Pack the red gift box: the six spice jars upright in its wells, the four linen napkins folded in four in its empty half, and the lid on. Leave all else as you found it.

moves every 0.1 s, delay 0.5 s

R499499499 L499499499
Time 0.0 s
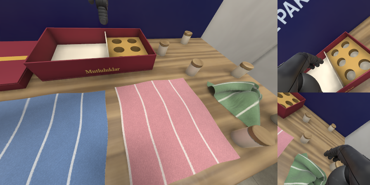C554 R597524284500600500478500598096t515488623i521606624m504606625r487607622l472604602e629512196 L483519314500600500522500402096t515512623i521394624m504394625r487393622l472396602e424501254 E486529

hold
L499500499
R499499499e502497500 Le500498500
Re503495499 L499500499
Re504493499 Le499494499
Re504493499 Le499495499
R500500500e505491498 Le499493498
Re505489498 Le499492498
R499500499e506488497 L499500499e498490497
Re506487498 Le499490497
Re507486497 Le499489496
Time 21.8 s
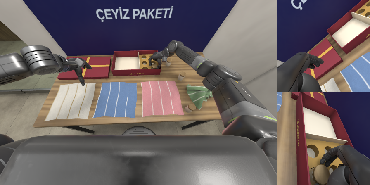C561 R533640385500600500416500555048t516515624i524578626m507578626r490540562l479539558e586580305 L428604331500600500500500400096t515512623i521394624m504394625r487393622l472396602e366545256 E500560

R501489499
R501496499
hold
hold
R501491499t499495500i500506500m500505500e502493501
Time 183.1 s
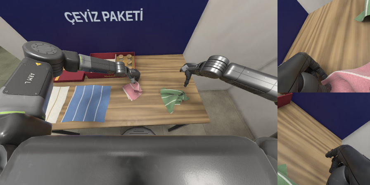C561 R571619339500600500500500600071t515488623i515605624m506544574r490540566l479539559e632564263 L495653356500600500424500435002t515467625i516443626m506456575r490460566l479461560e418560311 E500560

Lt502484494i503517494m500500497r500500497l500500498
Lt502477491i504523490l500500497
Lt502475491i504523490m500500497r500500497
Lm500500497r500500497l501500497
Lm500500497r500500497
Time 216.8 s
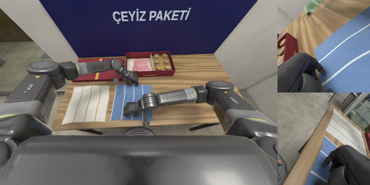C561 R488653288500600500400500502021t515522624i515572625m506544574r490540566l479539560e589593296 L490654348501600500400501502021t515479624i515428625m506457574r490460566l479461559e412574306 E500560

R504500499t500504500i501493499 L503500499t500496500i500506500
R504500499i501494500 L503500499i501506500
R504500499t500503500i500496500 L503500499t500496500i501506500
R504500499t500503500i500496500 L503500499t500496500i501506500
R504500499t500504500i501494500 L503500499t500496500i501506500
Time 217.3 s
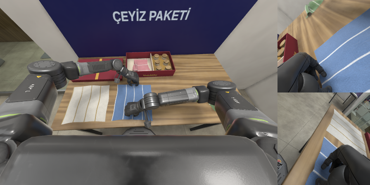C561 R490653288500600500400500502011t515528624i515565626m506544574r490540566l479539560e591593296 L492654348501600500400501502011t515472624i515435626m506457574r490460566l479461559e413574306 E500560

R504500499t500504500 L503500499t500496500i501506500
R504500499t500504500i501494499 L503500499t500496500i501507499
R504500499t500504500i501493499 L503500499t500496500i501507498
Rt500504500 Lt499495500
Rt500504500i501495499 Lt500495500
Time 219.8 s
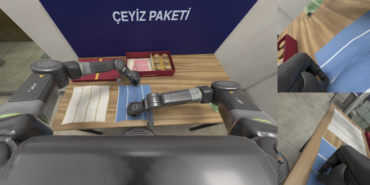C561 R493653288500600500400500502000t515539625i517551626m506544564r491541557l479540552e594592295 L495653347500600500400500502000t510457624i517452625m506456563r490459557l478459551e415574307 E500560

R496481499 L496480499
R494476500 L495476499t506494499i501504499m500500502r500501502l501501502e492484500
R493473499 L494473499t505496499i500503499m500500503e491482500
R493473499 L493472499t505498500i501500500m500501504r500502504l501501503e491483499
R493473499 L493472498t504497499m500501504r500501504l500501503e492485499
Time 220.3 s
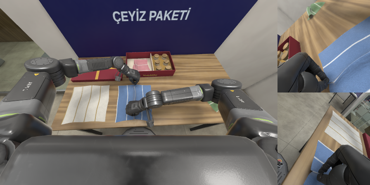C561 R492648288500600500400500502000t515539625i517551626m506545563r490543556l478542551e593590296 L494648347500600500400500502000t510457624i517452625m506455563r490457556l478458551e413572307 E500560

R493471500 L493471499t503497499m500501504l500501503
R493473498 L493473499t503499499i500499500m500500504r500501503l500501503
R493472498 L493472499i500499500m500500503r500501503
R493473499e490483511 L493472499m500500503l500500502
R493473499 L494473499t502497499i500499500
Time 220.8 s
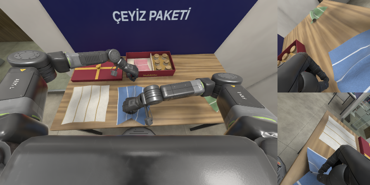C561 R489636288500600500400500502000t515539625i517551626m506545563r490543556l478542551e591586300 L491636347500600500400500502000t512459624i517450625m506456566r490458559l479459554e409564307 E500560

R495478499 L495478499t502496499i500499500m500500501
R497485499 L497485499l501500500
R499492499 L499492499i500499500m500500499
hold
L500499499
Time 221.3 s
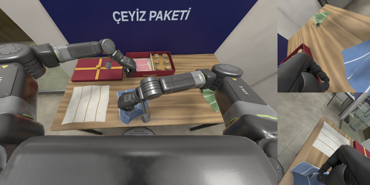C561 R485622288500600500400500502000t515539625i517551626m506545563r490543556l478542551e586578305 L487622347500600500400500502000t512461624i518451625m506457572r490460564l478460557e404557305 E500560

Lt502497499
hold
hold
Lt502496499r500500499
Lm500500499l500500499
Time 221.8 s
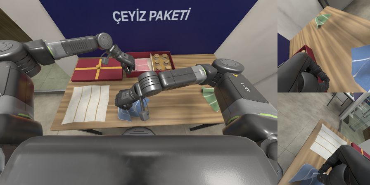C561 R484617288500600500400500502000t515539625i517551626m506545563r490543556l478542551e584574308 L486617347500600500400500502000t512461624i518451625m506457572r490460564l479460558e402554304 E500560

R500499499
hold
Lt502497499
hold
hold
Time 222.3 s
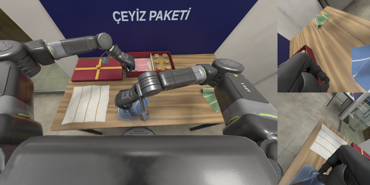C561 R484617288500600500400500502000t515539625i517551626m506545563r490543556l478542551e584574308 L486617347500600500400500502000t512461624i518452625m506457571r490460564l479460558e402554304 E500560

Lt502496499i501498500r500500499
Lm500500499l500500499
Lr500499499
hold
Lt502497499
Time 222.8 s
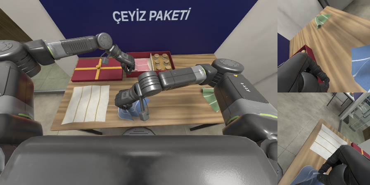C561 R484617288500600500400500502000t515539625i517551626m506545563r490543556l478542551e584574308 L486617347500600500400500502000t512461624i518452625m506457571r490460563l479460557e402554304 E500560

hold
hold
Li500498500
Lm500500499r500500499
Li500498500l500500499
Li500498500
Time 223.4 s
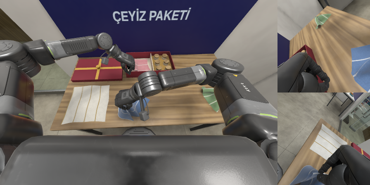C561 R484617288500600500400500502000t515539625i517551626m506545563r490543556l478542551e584574308 L486617347500600500400500502000t512461624i519452625m506457570r490459562l479460556e402554304 E500560

Li500498500
Li500498500
Li500498500
Li500498500m500500499
Li500498500
Li500498500
Li500498500
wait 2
Lt501497498
hold
Lt501497499i501498500
L502502497t501501500i500494501m500500501
L503506494499500500500t501513501i499482503m500500503r500500502l501500502
L505513489498501500500t501524501i499471503m500500506r500502503l501501503e502503501
L506518486497501500500t501523500i498472501r500502503
L507520484497500500500t501514500i497479499r500500502l500500502
L508521483497500500500t501505500i498493498r500500502
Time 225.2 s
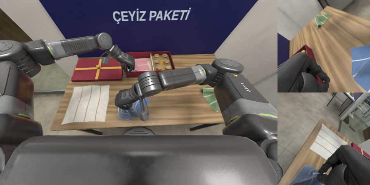C561 R484617288500600500400500502000t515539625i517551626m506545563r490543556l478542551e584574308 L486617347500600500400500502000t512461623i520452625m507457568r490459561l478460555e402554304 E500560

L508521483497500500500t501500500l500500501
L507522484497500501500i499502498r500500501l500500501
L506522485497500500500t501499500i499501499
L506521486
L505520487i500501500e503507501
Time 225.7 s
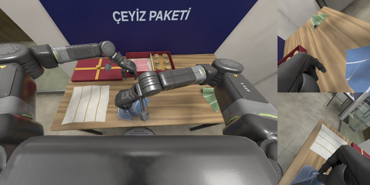C561 R484617288500600500400500502000t515539625i517551626m506545563r490543556l478542551e584574308 L488625341500600496400500502033t513486624i517420627m506457574r490460564l479461558e403557304 E500560

L505519488t500499500i500501500e503505501
L504519490t500499501
L503518493
L502517495
L501514497
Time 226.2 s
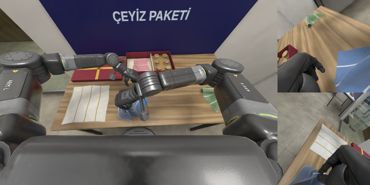C561 R484617288500600500400500502000t515539625i517551626m506545563r490543556l478542551e584574308 L491637334500600491400500503031t515485624i516421625m506457574r490460566l479461559e404563304 E500560

L501511498
L500508499
L500505500
hold
hold
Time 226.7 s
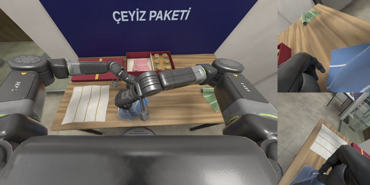C561 R484617288500600500400500502000t515539625i517551626m506545563r490543556l478542551e584574308 L493647330500600491400500503030t515484625i516422625m506457574r490460566l479461559e406568304 E500560

hold
L501500499
L501501499
L500503499
L500503499
L500504499
L501504499
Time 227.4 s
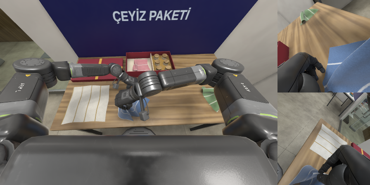C561 R484617288500600500400500502000t515539625i517551626m506545563r490543556l478542551e584574308 L493649330500600491400501502030t515484625i516422625m506457574r490460566l479461559e407570304 E500560

L501505499
L501504499
L500503499
L500502499
hold
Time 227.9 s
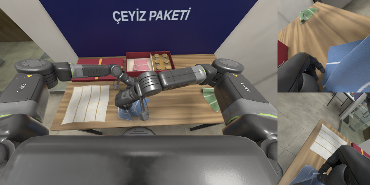C561 R484617288500600500400500502000t515539625i517551626m506545563r490543556l478542551e584574308 L493651330500600491400501503030t515484625i516422625m506457574r490460566l479461559e407571304 E500560

hold
L499501499t500495500i499505500
L498500499
L497500499i500505500
Lt500495500i500505500
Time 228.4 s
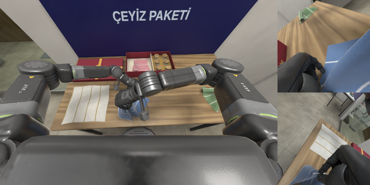C561 R484617288500600500400500502000t515539625i517551626m506545563r490543556l478542551e584574308 L493653330500600491400501502030t515484625i516422625m506457574r490460566l479461559e408573304 E500560

L498500499t500495500i500505500
L498500499t500495500i500505500
L497500499t500494500i500506500
L497500498t500494500i500506500
L497500498t499494500i500506500
L497500498t500494500i501506500
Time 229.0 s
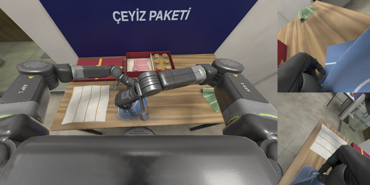C561 R484617288500600500400500502000t515539625i517551626m506545563r490543556l478542551e584574308 L492653331500600491400500502023t515480625i515428625m507457574r490460566l479461559e407573304 E500560

Lt500494500i501506500
L498500499t500493499i501506500
L498500499t500493499i500506500
L497500499t500494500i500506500
L497500498t500496500i501506499
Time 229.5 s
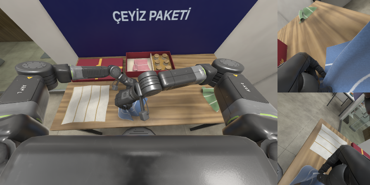C561 R484617288500600500400500502000t515539625i517551626m506545563r490543556l478542551e584574308 L491653331500600492400500503011t515473625i515436626m507457574r490460566l479461559e406573303 E500560

L497500498t500495500i501507498
L497500499t500495500i501506499
Lt500494500
L498500499t500493499i500502499
L499500499t500494498i501507498
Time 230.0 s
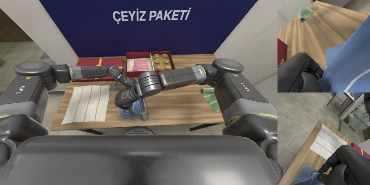C561 R484617288500600500400500502000t515539625i517551626m506545563r490543556l478542551e584574308 L489653331500600491400501502000t515464624i516445626m507457574r490460566l479461559e405573303 E500560

Lt501486495i502515495m500500498r500499498l500500498
Lt502479491i504522491m500500497r500500497l501500497
Lt503477490i505524489m500500497
Lm500500497r500500497l501499497
Lm500500497r500500497
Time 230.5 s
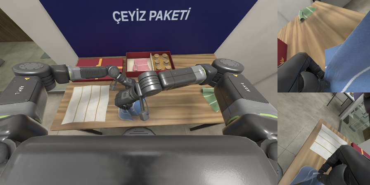C561 R484617288500600500400500502000t515539625i517551626m506545563r490543556l478542551e584574308 L488653330500600491400501503000t515460626i516446626m507457574r490460566l479461559e404573302 E500560

Lm500500497l500500498
Lm500500497r499500497l500500498
L500498499m500500497l500500498e501496502
L500495500m500500497r500499497l500499498
L501491501m500500497r500499498l500499498
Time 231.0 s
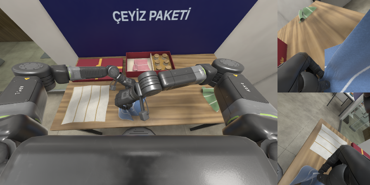C561 R484617288500600500400500502000t515539625i517551626m506545563r490543556l478542551e584574308 L488653330500600491400501503000t515460625i516447626m507456570r491460562l479460556e404573302 E500560

L501487501m500499498
L500485501m500499498r500499499l500499499
L500484501
L501486502m500499499r500499499
L501489501r499499499
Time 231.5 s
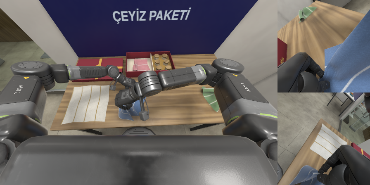C561 R484617288500600500400500502000t515539625i517551626m506545563r490543556l478542551e584574308 L488652331500600491400500503000t515460625i516447626m507456565r490460558l479460552e404571302 E500560

L501493500
Lr500499499
hold
hold
L500495501
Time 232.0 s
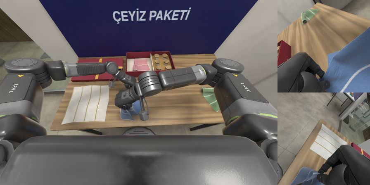C561 R484617288500600500400500502000t515539625i517551626m506545563r490543556l478542551e584574308 L488646332500600492400501502000t515460625i516447626m507455563r490458557l478459551e403568303 E500560

L500491504
L499485507501500500500
L499482508502500501500
L498480508502500501500e499487502
L499480509502500500500e500488502
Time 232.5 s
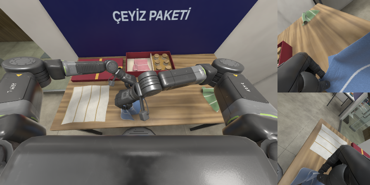C561 R484617288500600500400500502000t515539625i517551626m506545563r490543556l478542551e584574308 L488645332500600491400501503000t515460625i516447626m507455562r490457556l478458551e403567303 E500560

L498481509502500500500e499489501
L498480509502500500500
L498481508502500500500
L499480509
L499480509502500500500
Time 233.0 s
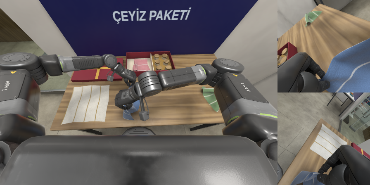C561 R484617288500600500400500502000t515539625i517551626m506545563r490543556l478542551e584574308 L487636336500600494400500503000t515460625i516447626m507455562r490457556l478458551e402562303 E500560

L499480509
L499480509502500500500
L499481509502500500500
L499484507
L499488505501500500500
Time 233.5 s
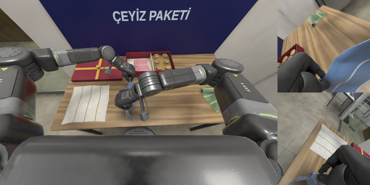C561 R484617288500600500400500502000t515539625i517551626m506545563r490543556l478542551e584574308 L486628341500600497400500503000t515460625i516447626m507455562r490457556l478458551e402559303 E500560

L500493502
L501497500
Le500496500
hold
hold
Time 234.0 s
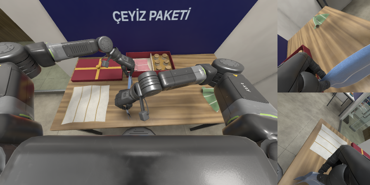C561 R484617288500600500400500502000t515539625i517551626m506545563r490543556l478542551e584574308 L486619346500600500400500503000t515460625i516447626m507455562r490457556l478458551e402555304 E500560

hold
L500499499
hold
hold
hold
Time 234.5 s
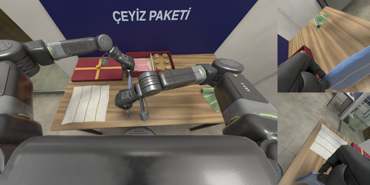C561 R484617288500600500400500502000t515539625i517551626m506545563r490543556l478542551e584574308 L486618346500600500400500503000t515460625i516447626m507455562r490457556l478458551e402554304 E500560

hold
hold
hold
hold
hold
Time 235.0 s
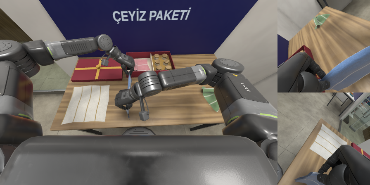C561 R484617288500600500400500502000t515539625i517551626m506545563r490543556l478542551e584574308 L486618346500600500400500503000t515460625i516447626m507455562r490457556l478458551e402554304 E500560

hold
hold
hold
hold
hold
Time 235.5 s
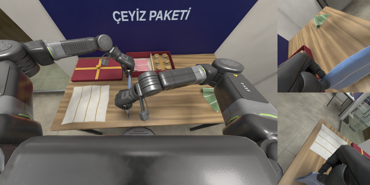C561 R484617288500600500400500502000t515539625i517551626m506545563r490543556l478542551e584574308 L486618346500600500400500503000t515460625i516447626m507455562r490457556l478458551e402554304 E500560

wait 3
R501500499 L501499499
R504503499 L504502499
R508506499 L508506499
R513511499 L512511500
R516514499 L516514500
R518516499 L518515499
R519515499 L519514499
R519515499 L519513499
R519514499 L520512499
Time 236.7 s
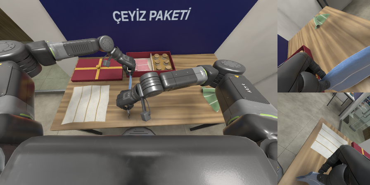C561 R486619288500600500400500502000t515539625i517551626m506545563r490543556l478542551e585575307 L487620346500600500400500503000t515460625i516447626m507455562r490457556l478458551e403555304 E500560

R519514499 L520512500e517504507
R519514499 L520512500
R519514499 L519512500
R518514499 L518513499
R516514499 L516513499501500500500
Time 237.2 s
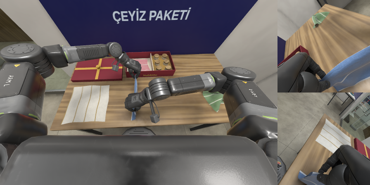C561 R494627288500600500400500502000t515539625i517551626m506545563r490543556l478542551e595578301 L496628346500600500400500503000t515460625i516447626m507455562r490457556l478458551e409559308 E500560

R515515499 L516514499
R515515499 L515514499
R515516499 L514515500
R514516500 L513515500
R513515500 L513514499
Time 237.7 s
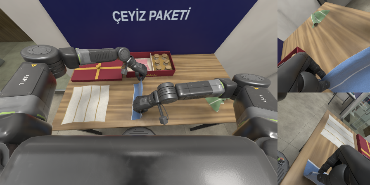C561 R504634288500600500400500502000t515539625i517551626m506545563r490543556l478542551e604580294 L506635346500600500400500503000t515460625i516447626m507455562r490457556l478458551e418562311 E500560

R512514499 L512513499
R511512499 L510511499
R509511499e506498494 L509510500e512505501
R508511499e505498495 L508510499
R508510499 L508510499
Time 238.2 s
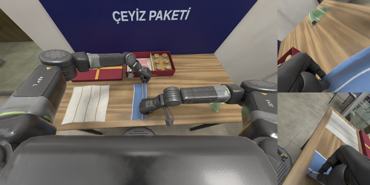C561 R511642288500600500400500502000t515539625i517551626m506545563r490543556l478542551e611580287 L513642346500600500400500503000t515460625i516447626m507455562r490457556l478458551e426568312 E500560

R508510499 L507510499
R507508499 L506508500
R505506499 L504506499
hold
L500500500
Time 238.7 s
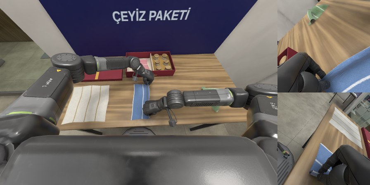C561 R516649288500600500400500502000t515539625i517551626m506545563r490543556l478542551e615580283 L518649346500600500400500503000t515460625i516447626m507455562r490457556l478458551e432572313 E500560

hold
R499499499
L499498499
hold
hold
